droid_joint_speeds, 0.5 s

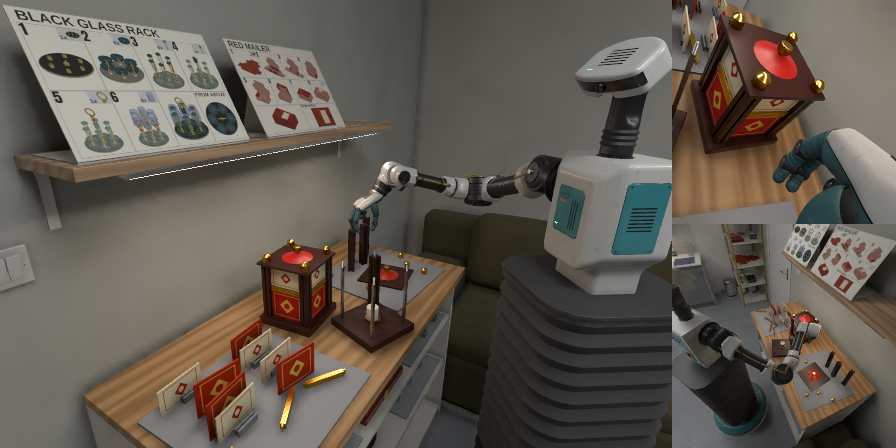R joints 10 67 102 71 -67 -3, 470 -480 263, 1 1 -100, 97 24 1, 43, tips 15 18 125, 24 76 125, 7 76 125, -10 40 66, -21 39 60. Torso joints 443. Base. Camera 647 788 724, -5 -94 -33, -100 6 0

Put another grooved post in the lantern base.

[0.50, -0.31, -0.85, -0.45, -0.09, -0.16, 0.55, 0.000, 0.000, 0.000, 0.000, 0.000, 0.000, 0.000, 0.000, 0.000, 0.000, 0.000, 0.000, 0.000, 0.000, 0.000, 0.000, 0.000, 0.000, 0.000]
